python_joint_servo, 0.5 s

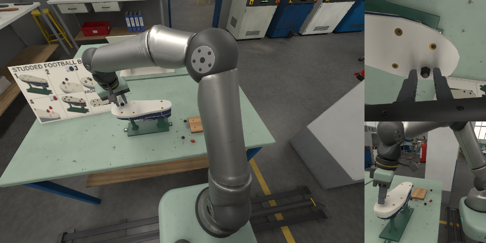R joints -3 31 51 91 -35 63 -137, 497 338 187, 21 3 -98, -33 94 -4, 26. Torso joints 448. Camera 6 138 632, 60 -10 -79, -16 -99 0
arm.servo_j([-0.059, 0.534, 0.882, 1.582, -0.615, 1.102, -2.387])
arm.gripper.move(0.026)
torso.move(0.448)

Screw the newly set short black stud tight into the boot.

arm.servo_j([-0.052, 0.686, 0.951, 1.404, -0.561, 1.338, -2.745])
